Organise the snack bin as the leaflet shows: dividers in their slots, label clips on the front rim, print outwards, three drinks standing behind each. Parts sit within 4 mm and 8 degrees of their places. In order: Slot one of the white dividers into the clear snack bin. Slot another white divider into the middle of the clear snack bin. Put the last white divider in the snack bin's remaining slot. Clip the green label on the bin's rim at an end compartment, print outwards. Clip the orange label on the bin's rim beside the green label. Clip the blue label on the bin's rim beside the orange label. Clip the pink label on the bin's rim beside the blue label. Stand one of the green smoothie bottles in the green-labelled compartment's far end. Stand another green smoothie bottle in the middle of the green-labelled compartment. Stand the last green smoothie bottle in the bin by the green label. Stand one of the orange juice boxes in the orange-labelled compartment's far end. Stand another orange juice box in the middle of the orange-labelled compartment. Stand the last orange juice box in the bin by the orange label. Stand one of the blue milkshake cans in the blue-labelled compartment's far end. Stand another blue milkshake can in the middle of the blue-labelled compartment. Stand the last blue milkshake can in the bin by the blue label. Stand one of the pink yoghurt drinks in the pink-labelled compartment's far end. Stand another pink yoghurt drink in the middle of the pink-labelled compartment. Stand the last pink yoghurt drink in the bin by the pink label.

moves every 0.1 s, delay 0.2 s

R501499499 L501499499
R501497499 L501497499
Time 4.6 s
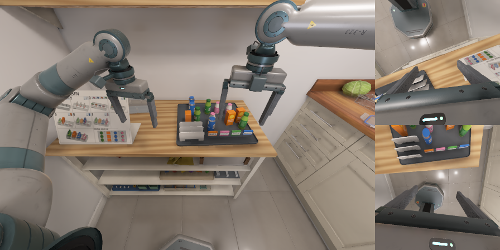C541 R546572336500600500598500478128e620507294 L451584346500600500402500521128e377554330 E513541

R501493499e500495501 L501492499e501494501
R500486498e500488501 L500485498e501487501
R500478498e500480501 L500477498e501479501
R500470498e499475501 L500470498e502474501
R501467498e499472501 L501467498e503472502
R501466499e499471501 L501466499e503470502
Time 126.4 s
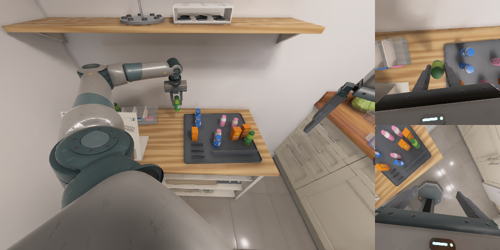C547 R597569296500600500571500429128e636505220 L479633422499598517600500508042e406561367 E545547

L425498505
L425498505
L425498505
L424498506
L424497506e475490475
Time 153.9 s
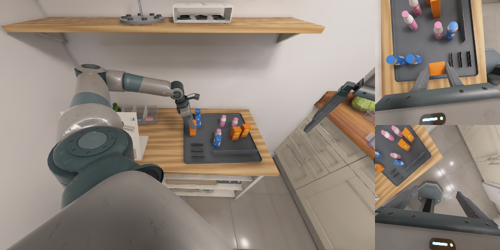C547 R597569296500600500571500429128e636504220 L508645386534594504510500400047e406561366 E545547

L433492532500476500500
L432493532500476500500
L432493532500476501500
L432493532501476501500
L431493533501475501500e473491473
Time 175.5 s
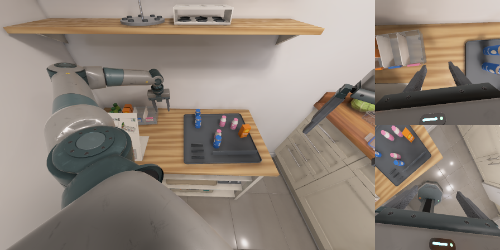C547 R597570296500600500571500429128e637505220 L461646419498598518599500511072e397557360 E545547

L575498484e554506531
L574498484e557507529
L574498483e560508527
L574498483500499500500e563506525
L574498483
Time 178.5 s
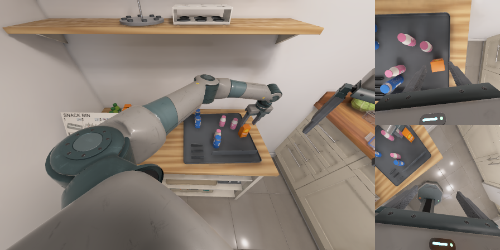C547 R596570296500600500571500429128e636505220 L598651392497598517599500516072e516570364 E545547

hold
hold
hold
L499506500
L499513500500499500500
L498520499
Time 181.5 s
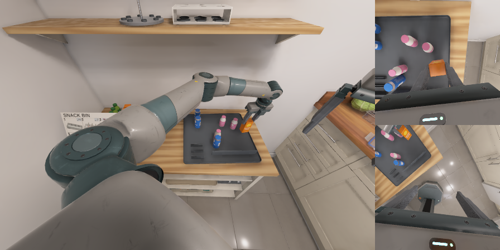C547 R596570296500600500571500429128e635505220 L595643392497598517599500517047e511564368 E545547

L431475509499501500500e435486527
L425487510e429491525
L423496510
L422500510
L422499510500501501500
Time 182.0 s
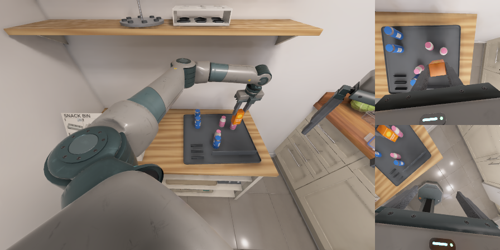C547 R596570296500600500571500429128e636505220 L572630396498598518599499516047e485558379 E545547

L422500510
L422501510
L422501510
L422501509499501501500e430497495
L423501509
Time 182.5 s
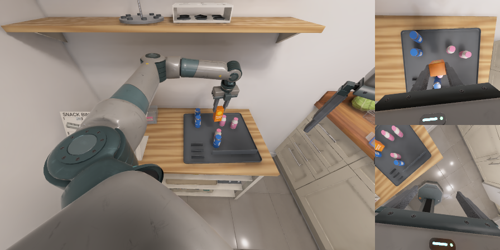C547 R596569296500600500571500429128e636504220 L542629400498598518599499514047e455557382 E545547

L423500509
L424500509500501500500
L424500509
L424500509
L424500509
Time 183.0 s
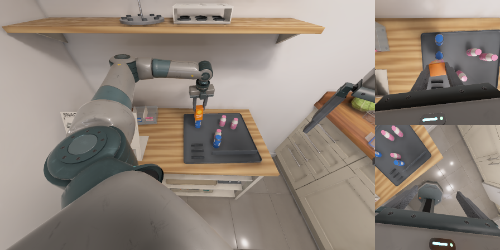C547 R597570296500600500571500429128e636505220 L511630404498598517599500513047e426556376 E545547

L424500510
L423500510500501501500
L424500510
L424499509
L424499509
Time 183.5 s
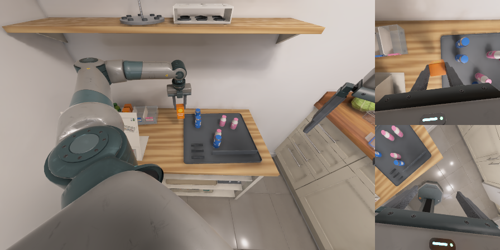C547 R597570296500600500571500429128e636505220 L481631409498598517599500512047e402556364 E545547

L424499509500501500500
L424500509
L423500510
L423500510
Re501501502 L423499510e471496467
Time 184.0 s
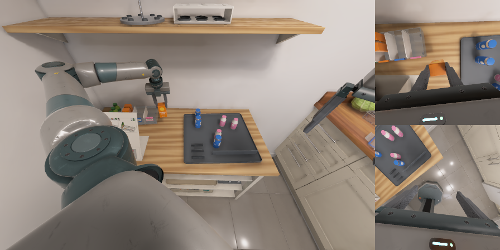C547 R597570296500600500571500429128e637505220 L454632413498599517599500511047e387554352 E545547

L424499509500501501500e474498469
L424500509
L424500509
L424500510501501500500
L424500509
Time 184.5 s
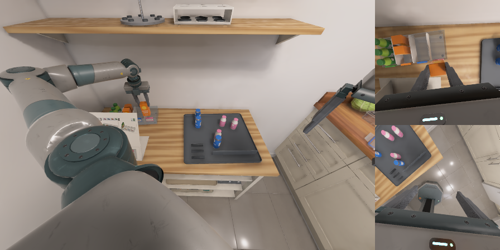C547 R597570296500600500571500429128e637505220 L424633417498599517599500510047e375553338 E545547

L426499509e489501484
L430499508e492504488
L442499507
L455499505500501501500
L473498503
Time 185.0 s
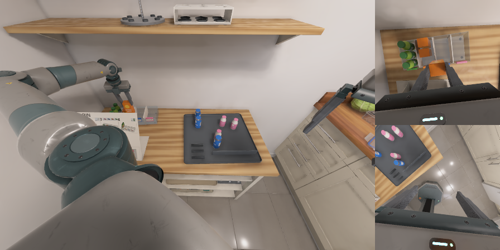C547 R597570296500600500571500429128e637505220 L392634422499599517600499509047e369553329 E545547

hold
hold
hold
L499498498
hold
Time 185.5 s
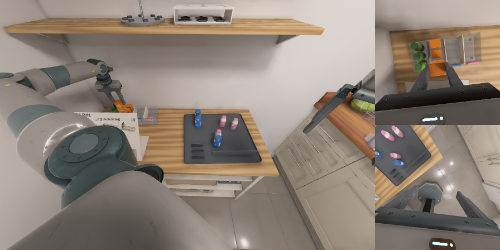C547 R597570296500600500571500429128e637505220 L383634423498599517600500508047e369553329 E545547

hold
hold
hold
L502498498
hold
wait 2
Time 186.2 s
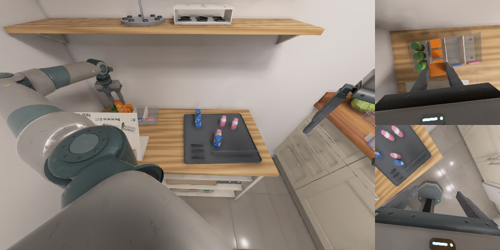C547 R597570296500600500571500429128e637505220 L383634423498599517600500508047e369553329 E545547

L500497498
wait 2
L500508498
L500519498
L500532498
L500539498
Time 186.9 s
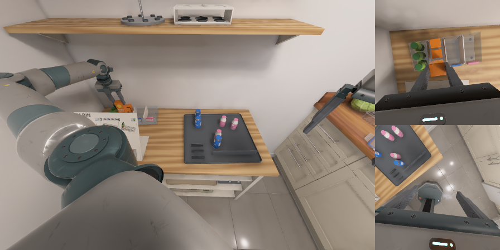C547 R597570296500600500571500429128e637505220 L383635423499599517600500508047e369553329 E545547

L500543498501500500500
Re499499502 L500543498e508507512
L500538498e508508512
L500532498
L500524498
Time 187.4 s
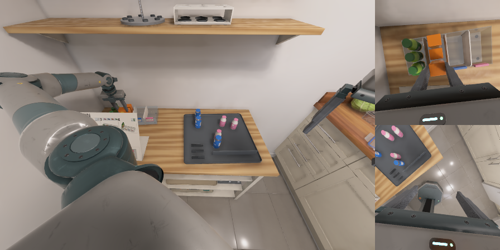C547 R597570296500600500571500429128e637505220 L383653423499598517600500508047e371554333 E545547

L500518498
hold
L500504498
hold
hold
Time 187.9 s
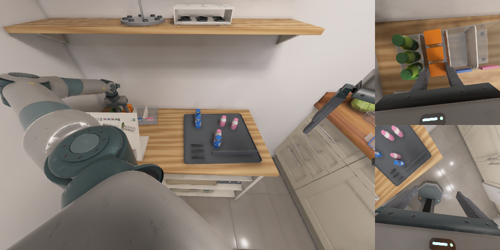C547 R597570296500600500571500429128e637505220 L383661423498598518600500508047e373555336 E545547

hold
L500498499500500500515
L500498499500500500510
hold
hold
hold
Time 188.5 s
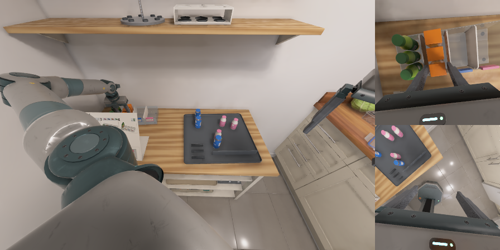C547 R597570296500600500571500429128e637505220 L383661423498598518600500508062e373555336 E545547

hold
hold
hold
L500493498
L500482498
L504468499
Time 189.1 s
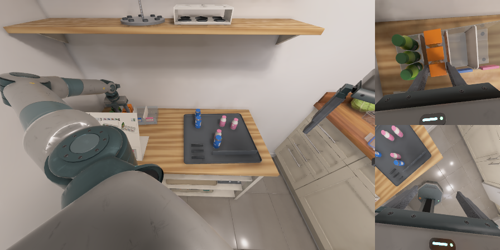C547 R597570296500600500571500429128e637505220 L383661423498598517600500508057e373555336 E545547

L512456499
L528457501501500500500e497496496
L547469502502500500500e503499504
L563483504502500500500e510501514
L572493505502500500500e515502522
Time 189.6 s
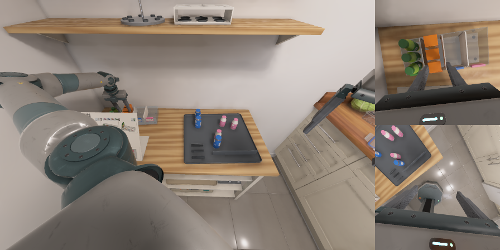C547 R597570296500600500571500429128e637505221 L390647424499598518600500508057e371553333 E545547

L575497505503500500500e519503526
L576498504503500500500
L576498503503500500510
L576498503503500500500
L577498504503500500500
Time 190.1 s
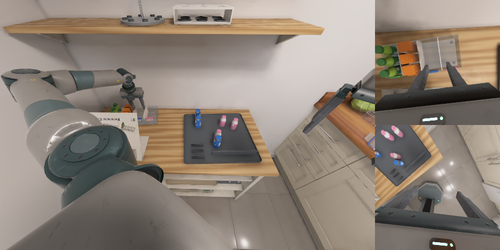C547 R597570296500600500571500429128e637505220 L416646426498598522600500508057e376554339 E545547

L577498504503500500500
L577498504503500500500
L576498504503500500500
L576498504503500500500
L576498503503500500500e548505536
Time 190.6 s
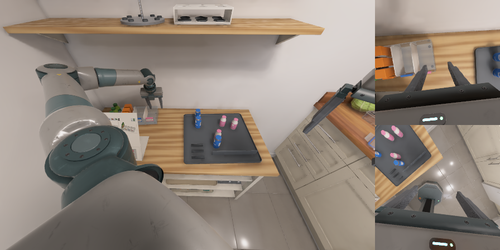C547 R597570296500600500571500429128e637505220 L446646428497597525600500509067e387555353 E545547

L576498503503500499500e551503535
L576497504503501500500
L576497504503500500500
L576498504503500500500
L576498504503500500500
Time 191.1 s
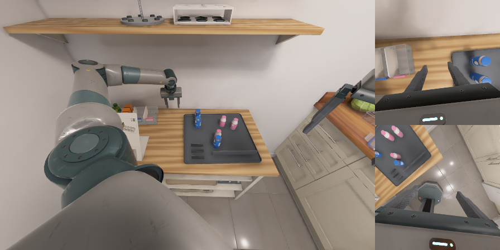C547 R597570296500600500571500429128e637505220 L476645430497596529600500509067e406557366 E545547

L576498504504500500500
L575499503e567504521
L572503503504500500500e566505517
L559508503e559505513
L540516501e541509507
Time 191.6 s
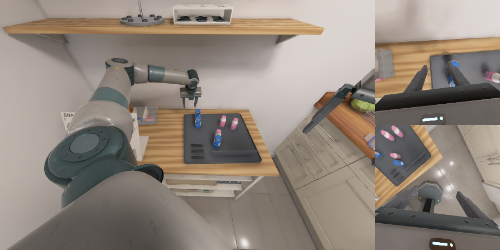C547 R597570296500600500571500429128e636505220 L509646433497595533600500509067e435560378 E545547

L521517500
L509512499
hold
hold
hold
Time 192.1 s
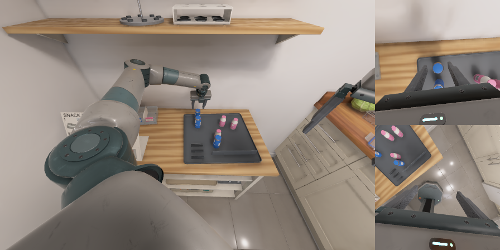C547 R597570296500600500571500429128e636505220 L519651433497594534600500509067e445562380 E545547

hold
L500507498
L499516497
L499526497500501500500
L499530498
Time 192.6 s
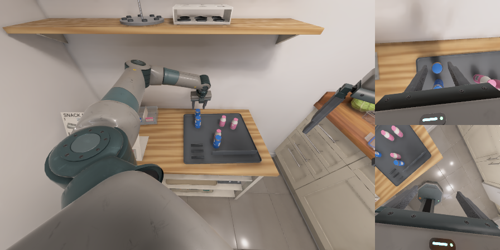C547 R597570296500600500571500429128e636505220 L519653433497594534600500509067e446563380 E545547

L500528499
L500523498
L500514498
hold
hold
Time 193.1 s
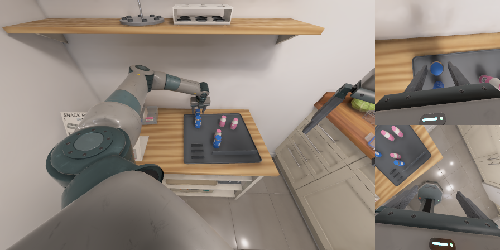C547 R597570296500600500571500429128e636505220 L519663433497594534600500508067e447567380 E545547

L500499499501500500460
L500498499500500500460
L500498499500500500460
L501498498500500500490
L501498498500500500490
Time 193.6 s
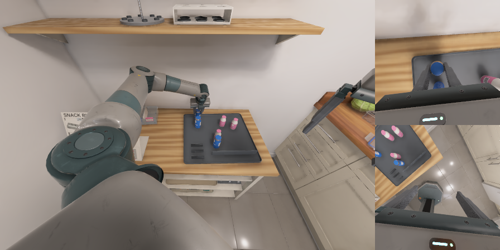C547 R597570296500600500571500429128e636505220 L519665433497594534600500508042e448568380 E545547

L501498498500500500490
hold
hold
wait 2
L499487499
L497475499
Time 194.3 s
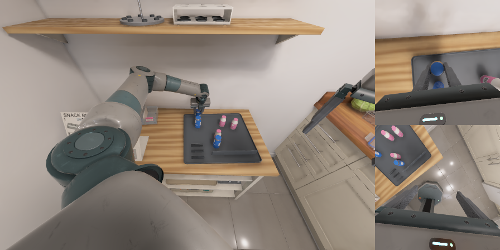C547 R597570296500600500571500429128e636505220 L519665433497594534600500508042e448568380 E545547

L487462501
L472457502
L453464504e458480494
L438475506
L429484508
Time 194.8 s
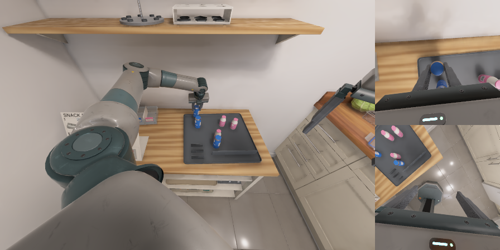C547 R597570296500600500571500429128e636505220 L512653434497594534600500508042e439563379 E545547

L425488509
L424488509
L424488508
L424488508
L424489508
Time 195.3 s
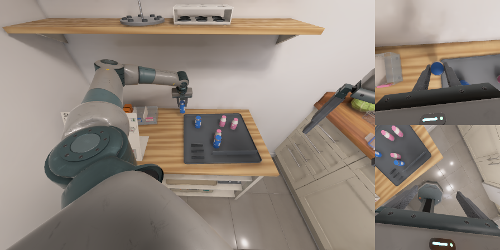C547 R597570296500600500571500429128e636505220 L487648437497594534600500508042e420559373 E545547

L423489509
L423489509
L423488509
L423488508
L424488508
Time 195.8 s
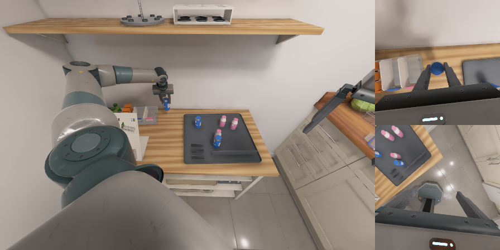C547 R597570296500600500571500429128e637505220 L454644442497594534600500508042e397557361 E545547

L423488508
L424488509
L424489508
Re500501502 L426492508e482500482
L431496507
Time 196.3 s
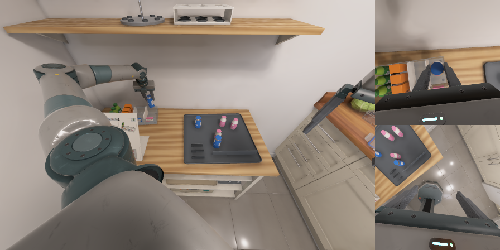C547 R597570296500600500571500429128e637505220 L423640446497594534600500508042e385555350 E545547

L448506505
L467514503
L484514501
hold
hold
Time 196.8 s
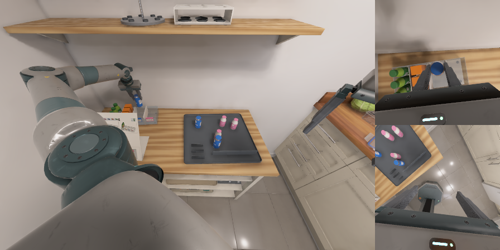C547 R597570296500600500571500429128e637505220 L405642448498594534600500508042e382555347 E545547

hold
hold
hold
hold
hold
L501508498
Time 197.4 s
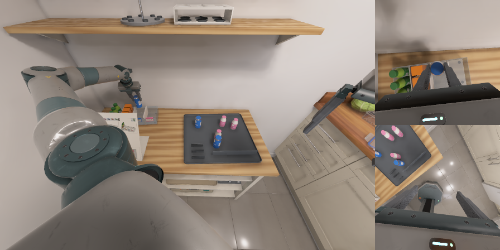C547 R597570296500600500571500429128e637505220 L403644448497594534600500508042e382555347 E545547

L500519498
L500532498
L500538499
L501538499
L500533498
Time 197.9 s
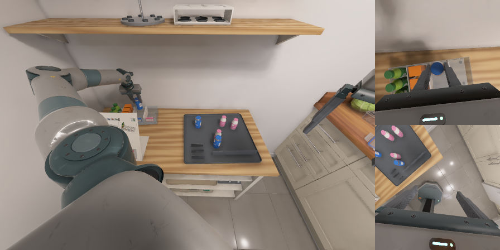C547 R597570296500600500571500429128e637505220 L404653448497594534600500508042e384556349 E545547

L500525498
L499518498
L500510498
hold
hold
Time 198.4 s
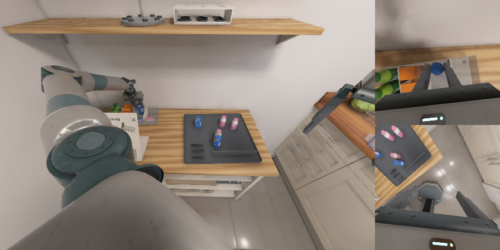C547 R597570296500600500571500429128e637505220 L403664448497594534600500508042e388557353 E545547

hold
hold
L500498498500500499514
L500498498500500499510
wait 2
L500493499
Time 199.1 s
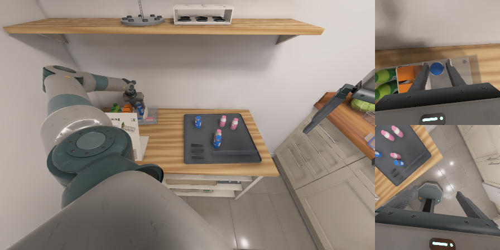C547 R597570296500600500571500429128e637505220 L404664448498594534600500508052e388558353 E545547

L500482499
L501466499
L503450497
L515448493
L535459487499500500500
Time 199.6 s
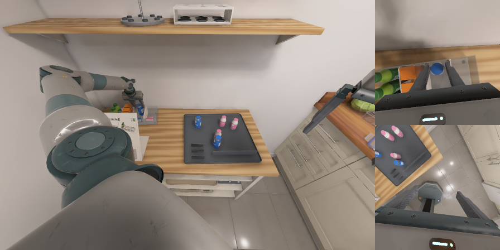C547 R597570296500600500571500429128e637505220 L404660448498594534600499508052e386557351 E545547

L554476482498500500500
L567488479497500500500
L571495478496500500515
L572497477
L571498475497500500500
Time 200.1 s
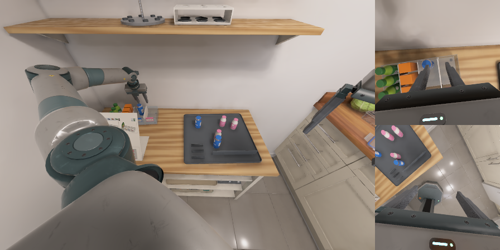C547 R597570296500600500571500429128e637505221 L420646443498595532600499508052e385555350 E545547

L572498475497500500500
L572498475496500499500
L573498476496500499500e533504527
Re499499503 L573498476e536502527
L573498476497500500500e540500529
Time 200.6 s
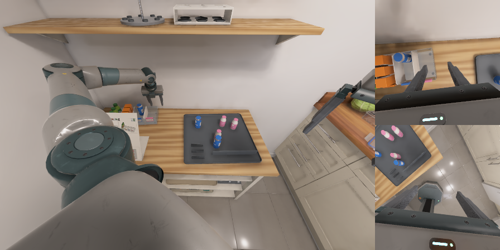C547 R597570296500600500571500429128e637505220 L449646435498596528600500508067e394557358 E545547

L572498476497500500500
L572497476497500500500
L572498475497500500500
L572498475497500500500
L572499475496500499500
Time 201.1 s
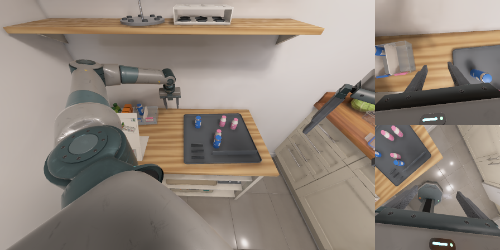C547 R597570296500600500571500429128e636505220 L475645426498597524600500508067e406557367 E545547

L572498476
L571500476497500499500e557503520
L568503477497500500500e560504518
L556509481497500500500e553505514
L538516486
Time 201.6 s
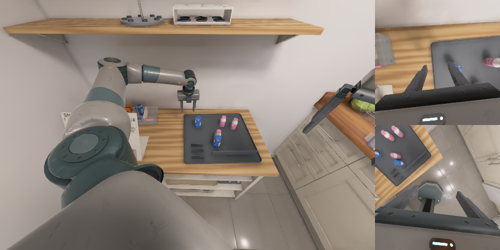C547 R597570296500600500571500429128e636505220 L503646417499598520600500509067e426558376 E545547

L520518491
hold
L503505498
hold
hold
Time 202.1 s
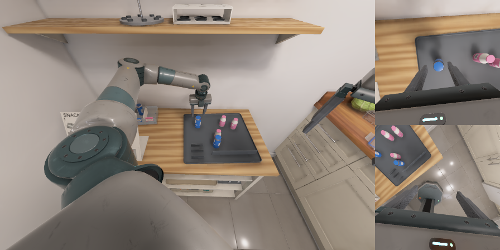C547 R597570296500600500571500429128e636504220 L518651413498599517600500509067e440560379 E545547

hold
hold
hold
hold
L500507498
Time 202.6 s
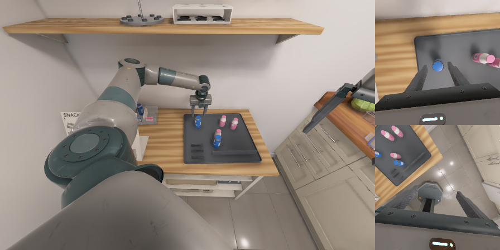C547 R597570296500600500571500429128e636504220 L518651413499599517600500509067e440561380 E545547

L501517497
L501526497
L501530498
L500528498
L500523498
L500514498
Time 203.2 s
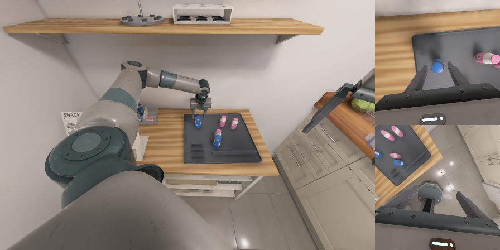C547 R597570296500600500571500429128e636504220 L519658412498599517600500509067e442564380 E545547

hold
hold
L500500499500501499460
L500499499500501500460
L499499499500500500460
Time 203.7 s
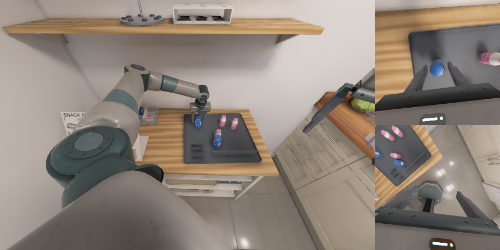C547 R597570296500600500571500429128e636504220 L519664412498598517600500509067e443567380 E545547

L500499498501500500490
L500499498501500500490
L500499498500500500490
L500499499500500500500
hold
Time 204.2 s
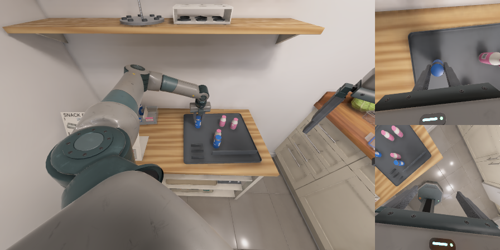C547 R597570296500600500571500429128e636504220 L519665412499598518600500508042e443567379 E545547

hold
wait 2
L500487499
L498476499
L488462501e485482499
L475457504e475478497
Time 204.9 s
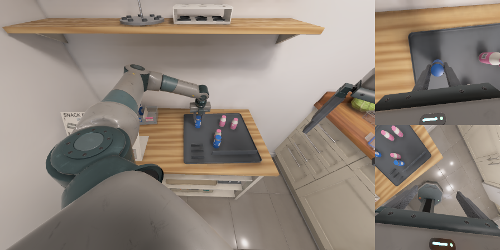C547 R597570296500600500571500429128e636504220 L519662412499598518600500508042e442566379 E545547

L456463508
L441474511
L431483513
L428487514
L427488514
